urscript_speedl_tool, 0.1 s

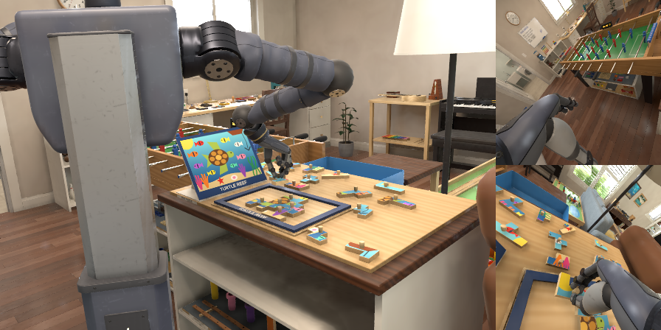R 76 383 1326, 0 100 -1, 96 0 28, 5, tips 15 37 124, 24 57 126, 6 57 125, -10 41 63, -21 39 57. L -582 86 1373, 0 100 0, 16 0 -99, 96, tips 15 12 123, 21 -106 124, 4 -106 125, -13 -107 122, -28 -104 102. Base. Camera 473, -1 25 97, 100 5 0

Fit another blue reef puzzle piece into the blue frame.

speedl(in_tool([0.101, -0.060, 0.057, 0.01, 0.04, -0.27]), a=5) # right
rq_move(251) # right
set_thumb([0.000, 0.000, 0.000]) # right
set_index([0.000, 0.000, 0.000]) # right
set_middle([0.000, 0.000, 0.000]) # right
set_ring([0.000, 0.000, 0.000]) # right
set_little([0.000, 0.000, 0.000]) # right
speedl(in_tool([0.000, 0.000, 0.000, 0.00, 0.00, 0.00]), a=5) # left
rq_move(0) # left
set_thumb([0.000, 0.000, 0.000]) # left
set_index([0.000, 0.000, 0.000]) # left
set_middle([0.000, 0.000, 0.000]) # left
set_ring([0.000, 0.000, 0.000]) # left
set_little([0.000, 0.000, 0.000]) # left
set_base([0.000, 0.000, 0.00])
